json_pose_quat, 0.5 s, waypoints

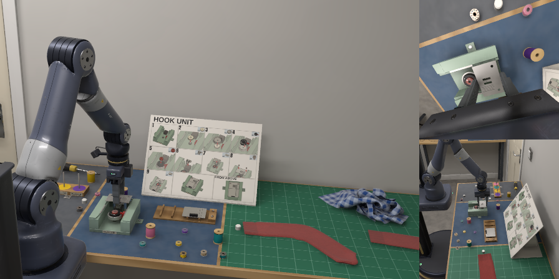R 428 -120 76, 0 -1 -100, 100 0 0, 49. Base. Camera -907 -490 814, 93 6 -36, 8 -99 6
{"arm": {"position": [0.428, -0.120, 0.076], "rotation": [0.005, 0.708, 0.706, -0.003], "gripper": 0.049}, "base": [0.000, 0.000, 0.000]}

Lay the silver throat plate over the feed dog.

{"arm": {"position": [0.427, -0.120, 0.071], "rotation": [0.005, 0.708, 0.706, -0.002], "gripper": 0.039}}
